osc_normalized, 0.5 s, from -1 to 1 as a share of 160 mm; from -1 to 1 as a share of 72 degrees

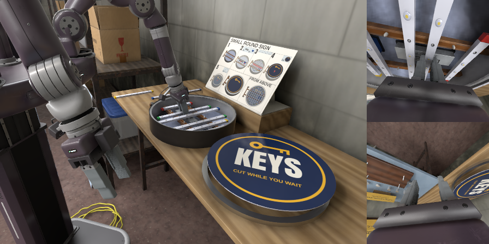R 456 -255 202, 38 1 -93, -1 100 1, 50. L 415 434 52, 23 23 -94, -71 70 0, 17. Base. Camera 676 -569 530, -23 86 -46, 96 26 2

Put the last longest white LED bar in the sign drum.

[0.005, 0.004, -0.001, 0.000, 0.000, 0.000, -0.06, 0.005, 0.010, 0.048, 0.000, 0.000, 0.000, 0.32, 0.000, 0.000, 0.000]
